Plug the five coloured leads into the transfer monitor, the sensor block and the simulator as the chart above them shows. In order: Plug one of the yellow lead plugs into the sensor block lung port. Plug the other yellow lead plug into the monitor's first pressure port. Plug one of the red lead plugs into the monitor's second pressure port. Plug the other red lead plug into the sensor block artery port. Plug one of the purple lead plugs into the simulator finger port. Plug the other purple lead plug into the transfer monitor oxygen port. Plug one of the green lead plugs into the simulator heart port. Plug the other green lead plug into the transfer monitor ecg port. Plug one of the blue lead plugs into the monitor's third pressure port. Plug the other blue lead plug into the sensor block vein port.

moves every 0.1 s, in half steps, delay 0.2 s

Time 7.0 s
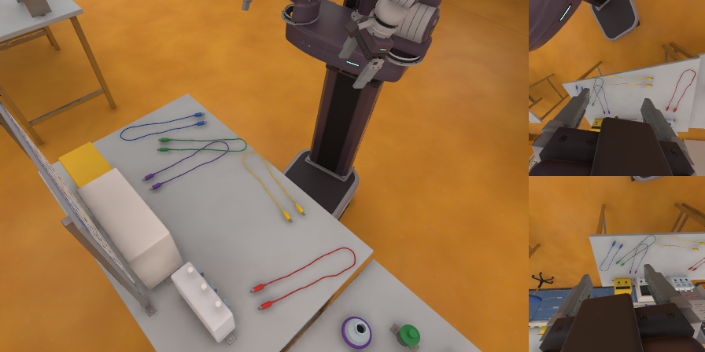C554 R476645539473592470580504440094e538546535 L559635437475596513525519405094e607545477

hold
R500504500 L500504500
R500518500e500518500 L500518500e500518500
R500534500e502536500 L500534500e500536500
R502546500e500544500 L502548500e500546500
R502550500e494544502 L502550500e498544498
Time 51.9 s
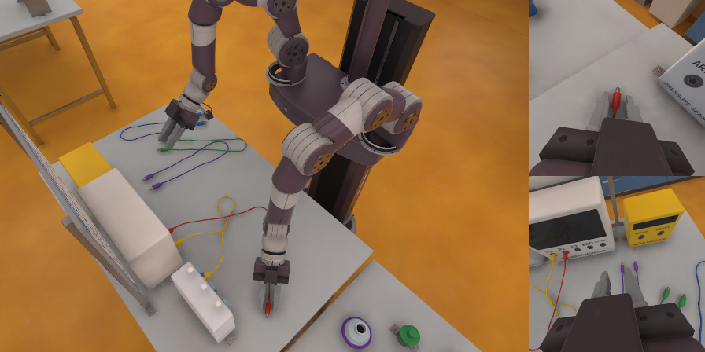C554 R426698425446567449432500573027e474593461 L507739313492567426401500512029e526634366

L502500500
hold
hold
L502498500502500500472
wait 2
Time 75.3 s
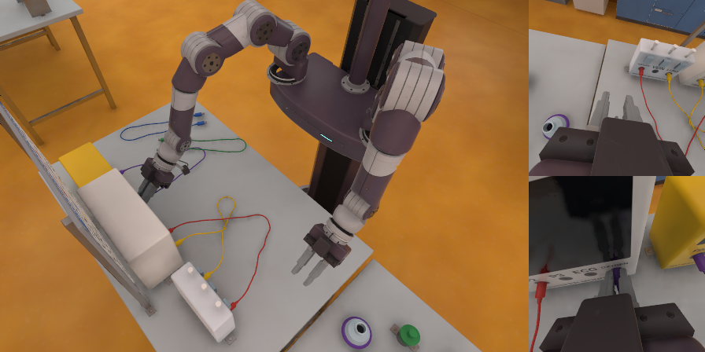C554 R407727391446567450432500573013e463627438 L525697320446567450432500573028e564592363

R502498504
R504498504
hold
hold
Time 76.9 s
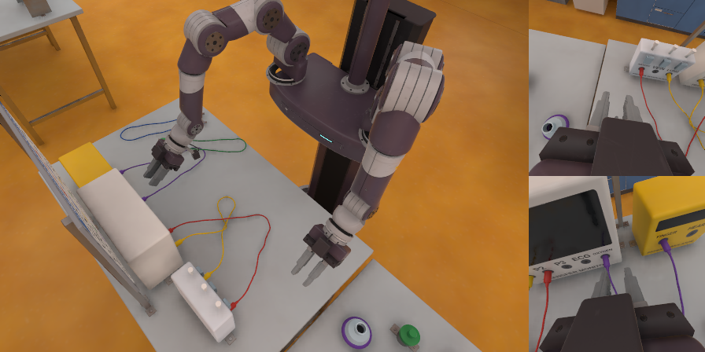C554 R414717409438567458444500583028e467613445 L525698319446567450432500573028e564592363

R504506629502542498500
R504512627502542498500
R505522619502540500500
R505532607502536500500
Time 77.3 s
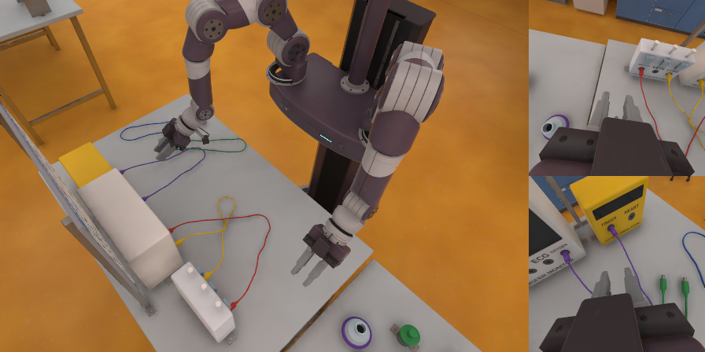C554 R416718436430568478470501595028e466611454 L525698319446567450432500573028e564592363

R505534582500530500500
R504528556500520500500
R504522536502512500500
R503514520
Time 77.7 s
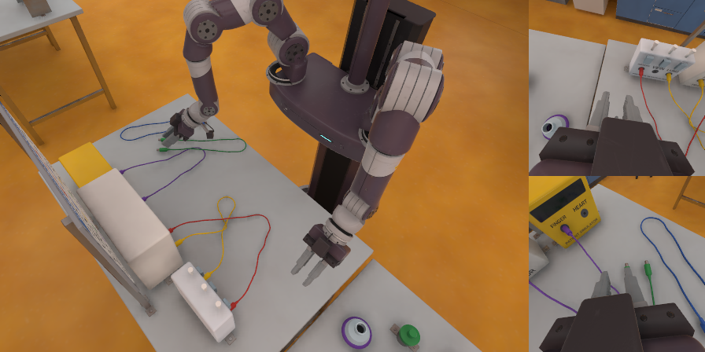C554 R416725453427568492490501600028e462617459 L525698319446567450432500573028e564592363

R501506510
R502502506500500500500
hold
hold
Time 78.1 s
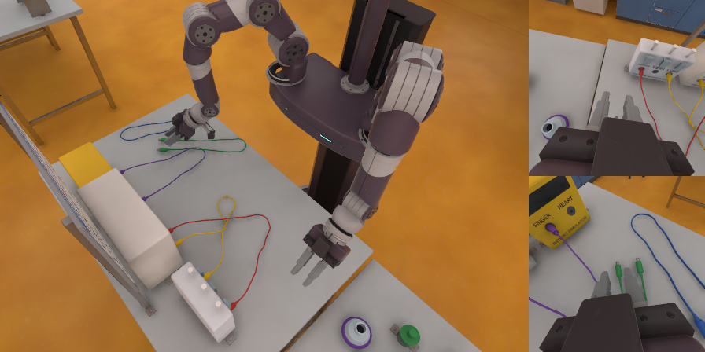C554 R416727456427568495493500600028e461619460 L525698319446567450432500573028e564592363

hold
R494514502
R484530501500498500500
R478542501
R478544499
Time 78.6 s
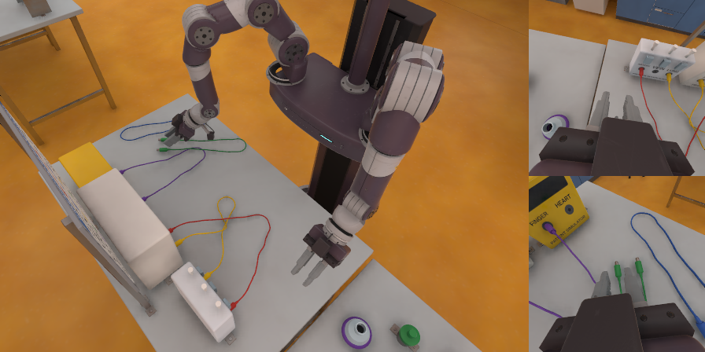C554 R414732456427568494492500600028e460623461 L525698319446567450432500573028e564592363

R484536499
R490522499500498498500
R494512500
R498506500
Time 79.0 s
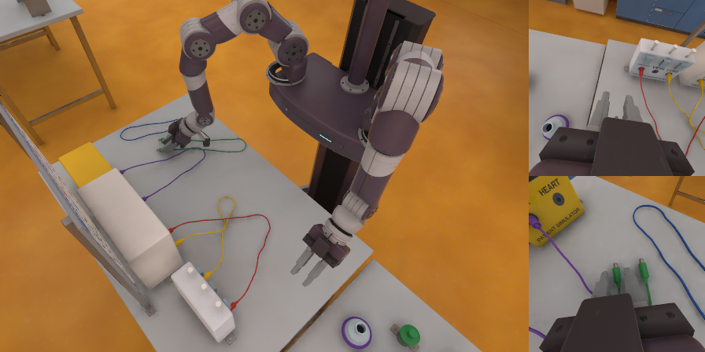C554 R410739456428569494491500600028e457630461 L525698319446567450432500573028e564592363

R500502500
R500500502
R500500502
hold
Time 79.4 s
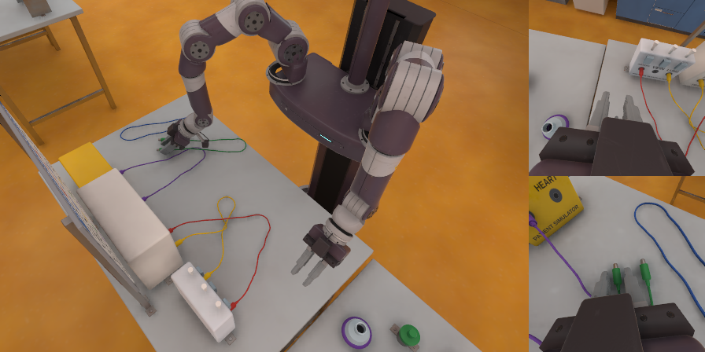C554 R410740456428569494491500600028e457632461 L525698319446567450432500573028e564592363

hold
R502498500500500502472
R502498498
hold
hold
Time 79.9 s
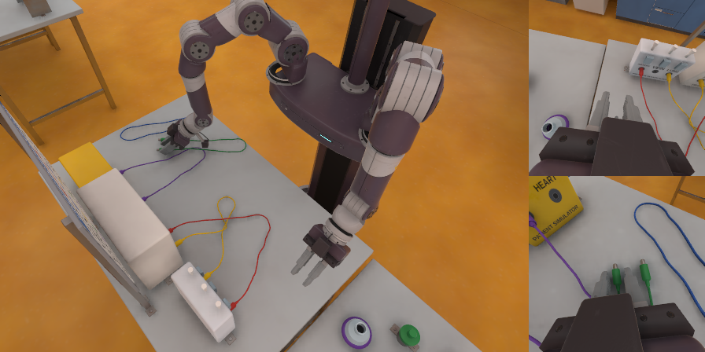C554 R409740456427568494491500600014e457632461 L525698319446567450432500573028e564592363

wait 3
R498478500
R492456498498498500500
R481436489498488500500
R471426482500476500500
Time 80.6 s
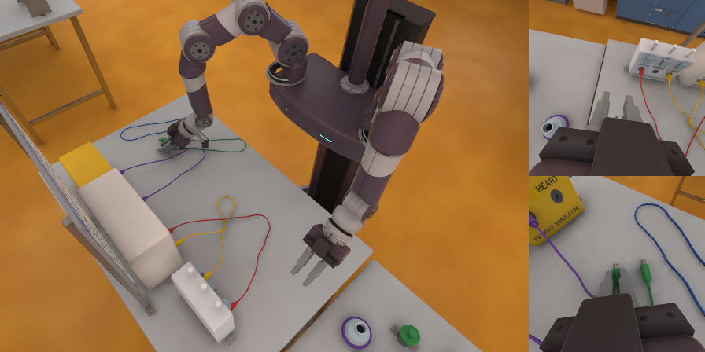C554 R409737455427568493491500600013e457628461 L525698319446567450432500573028e564592363

R452424471500462500500
R432428460498452500500
R417448453498448500500
R409468450498448500500
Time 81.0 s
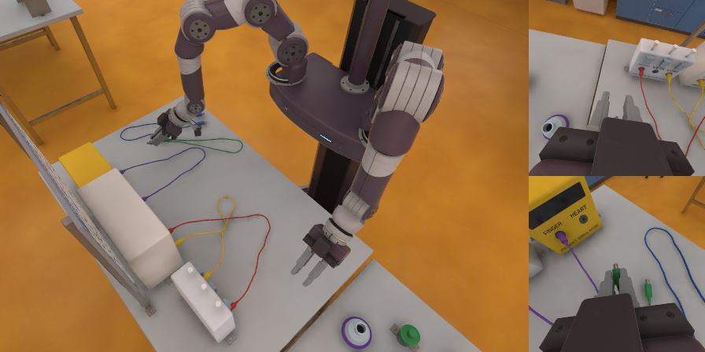C554 R401722450430568478471500596013e458615467 L525698319446567450432500573028e564592363

R417484455500454500500
R430490462500460500500
R452494471500474500500
R469498480500486502500
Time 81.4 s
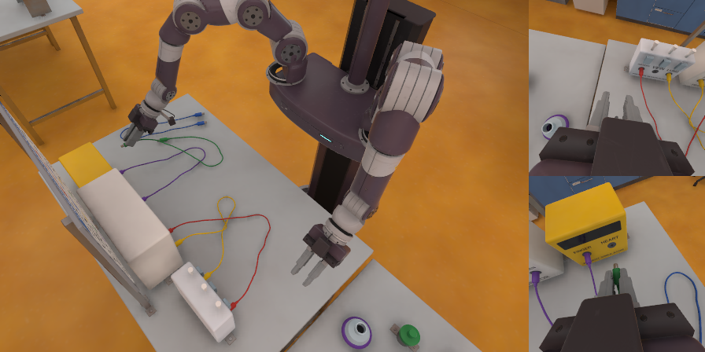C554 R381717439444569454437501578013e450618471 L525698319446567450432500573028e564592363

R483498487
R493498492
R496498496
R498498498
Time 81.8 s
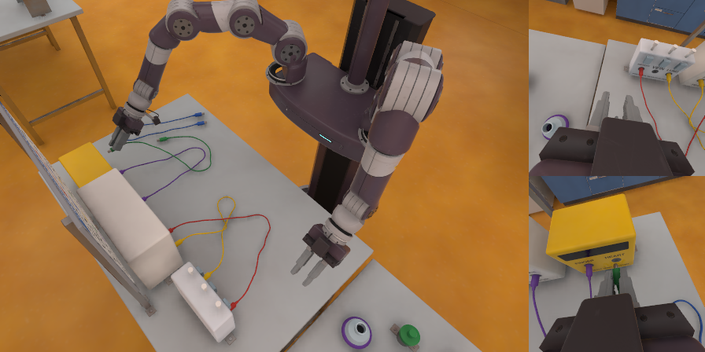C554 R376717436446569451432500574013e448621470 L525698319446567450432500573028e564592363

hold
hold
hold
R502514498
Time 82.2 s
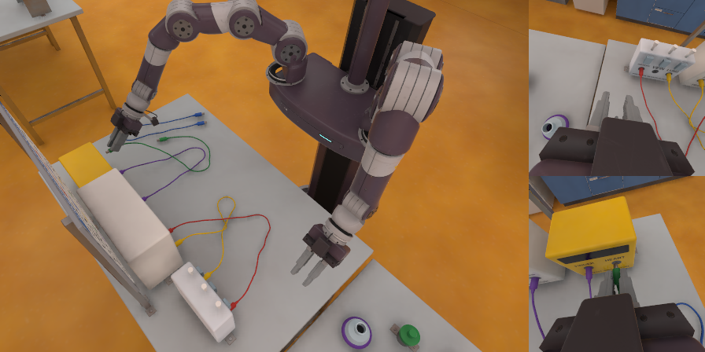C554 R376717436446568451432500574013e448622470 L525698319446567450432500573028e564592363

R500530498498500502500
R498540496496500504500
R494540494
R493528492
R491512489
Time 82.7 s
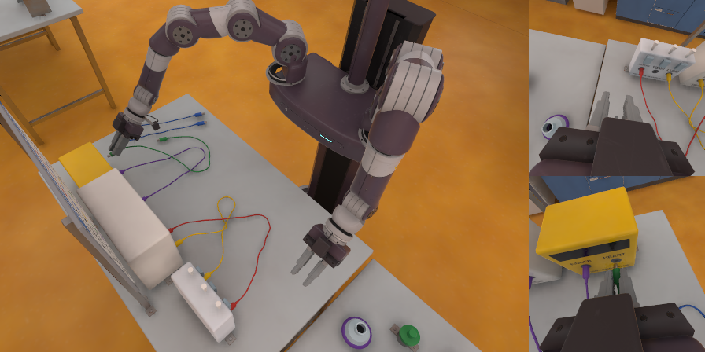C554 R375724435446567449432501574013e446630469 L525698319446567450432500573028e564592363

R493504492
R493500492
R493496492
R493496492
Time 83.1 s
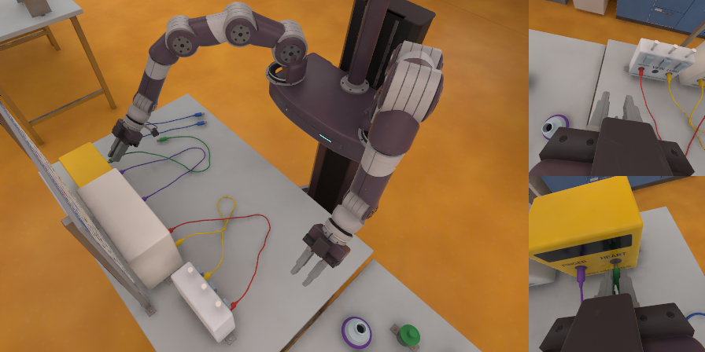C554 R373727432445567449432501574013e445633468 L525698319446567450432500573028e564592363

R493498492
R491498489
R491498489
R491498489
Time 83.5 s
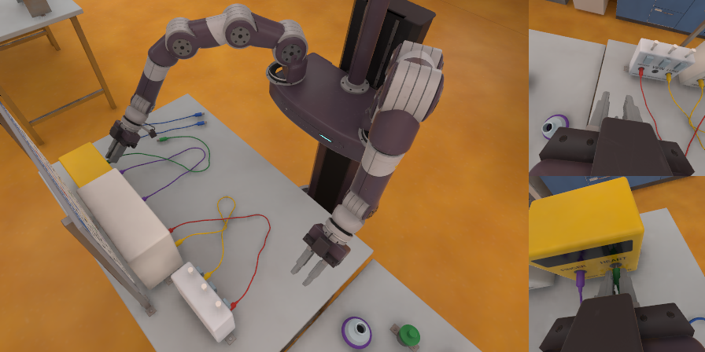C554 R371727431446567450432501574013e445634467 L525697319446567450432500573028e564592363

R489498487
R487498487
hold
hold
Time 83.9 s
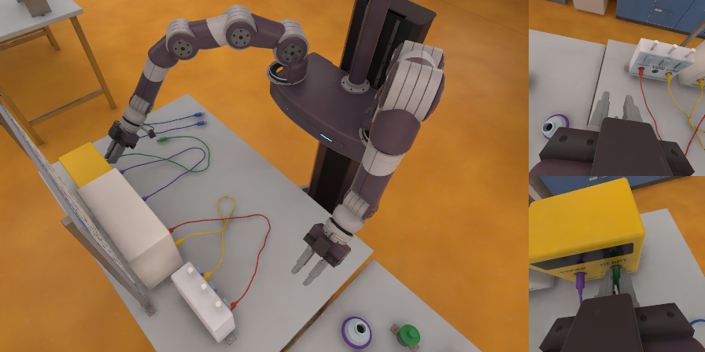C554 R371727430446568450433500574013e445635467 L525697320446567450432500573028e564592363

R493496492
hold
R495496492
R500496498
R504496502
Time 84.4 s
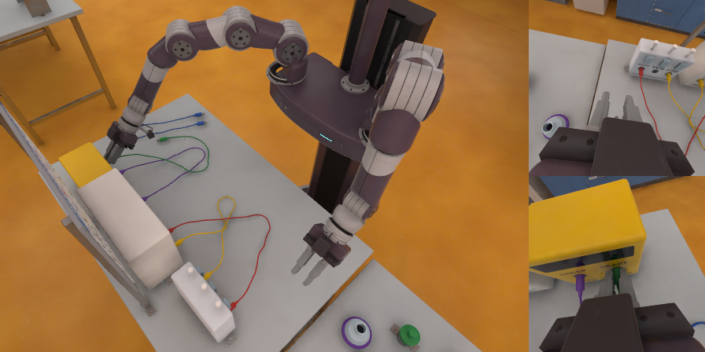C554 R370727430446568450433500574013e445635466 L525697320446567450432500573028e564592363

R506496502
hold
hold
hold
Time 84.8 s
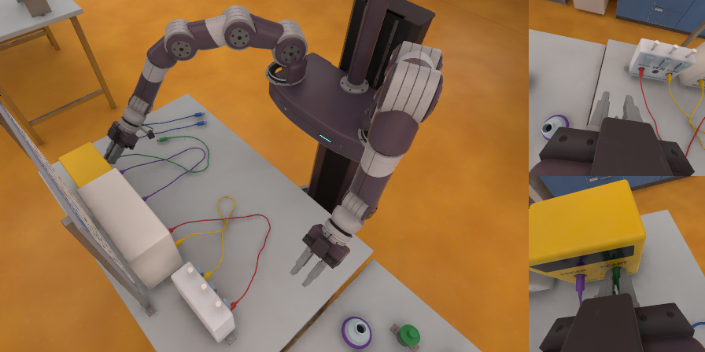C554 R370727430445567450433500574013e445634467 L525698319446567450432500573028e564592363

R504496500
hold
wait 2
R502496500
hold
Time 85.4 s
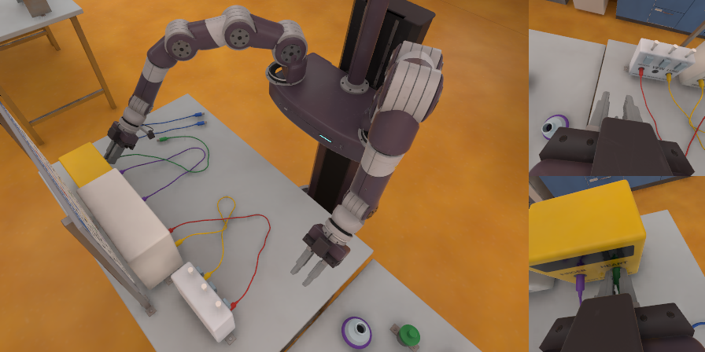C554 R370727430445567450433500574013e445634467 L525698319446567450432500573028e564592363

hold
hold
R504496500500500500515
hold
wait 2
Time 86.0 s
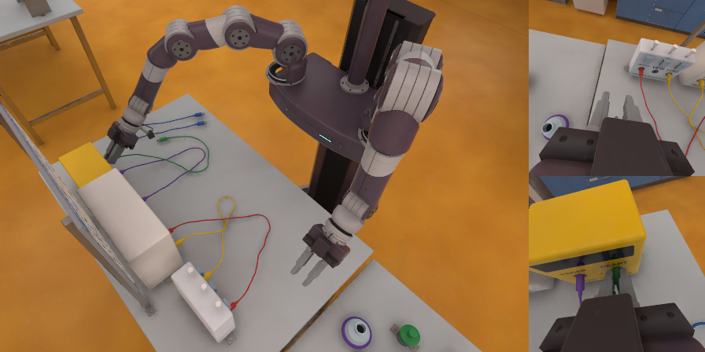C554 R370727430445567450433500574013e445634467 L525698319446567450432500573028e564592363

hold
hold
hold
R509488509
R523472521498500502500
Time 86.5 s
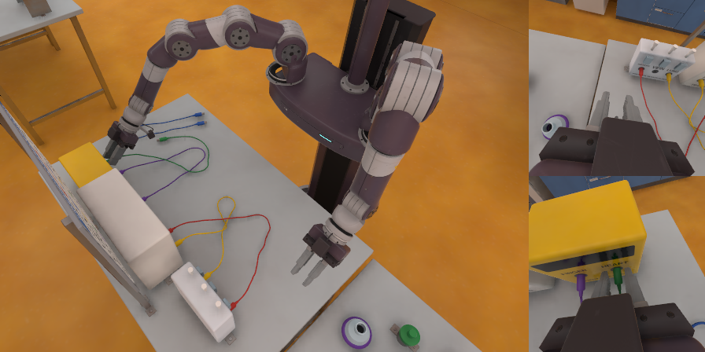C554 R371727430446567450432500574028e445634467 L525698319446567450432500573028e564592363

R544460539500504500500
R561456556502510498500
R574462571502518498500
R585476582502524496500
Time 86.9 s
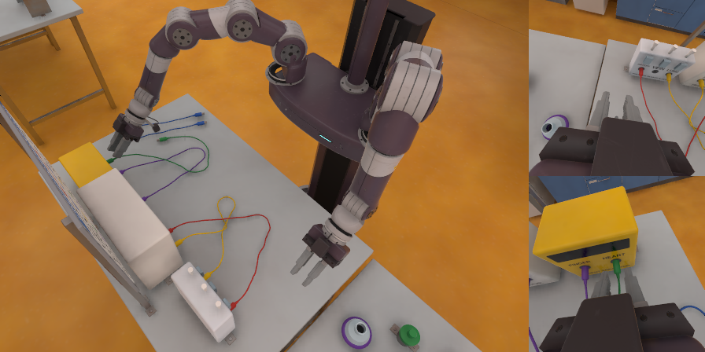C554 R378720438444567452435500576028e448623471 L525698319446567450432500573028e564592363

R591494590502528494500
R591508590502528494500
R587520586502526496500
R583532579504526496500
